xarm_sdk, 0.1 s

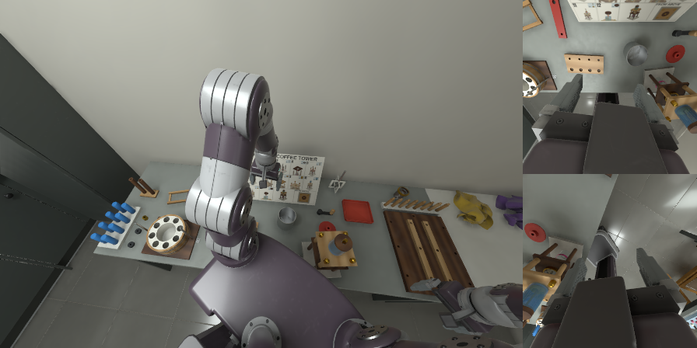R 308 -353 316, -1 0 -100, -39 -92 0, 92. L 310 274 363, 1 -1 -100, 37 -93 2, 94. Base. Head 39 54. Camera -2 45 972, 45 36 -81, 63 -78 0
right.set_servo_cartesian([308.4, -353.3, 316.2, -179.9, 0.4, -22.8])
right.set_gripper_position(834)
left.set_servo_cartesian([309.9, 273.5, 363.3, 179.1, -0.1, 21.9])
left.set_gripper_position(847)
base.move(0.0, 0.0, 0.0)
head.move(38.7, 54.5)

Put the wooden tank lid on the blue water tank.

right.set_servo_cartesian([308.4, -353.4, 316.2, -180.0, 0.4, -22.8])
left.set_servo_cartesian([309.7, 295.8, 358.7, 180.0, -0.3, 23.8])
base.move(0.2, 0.0, 0.0)
head.move(38.6, 54.5)
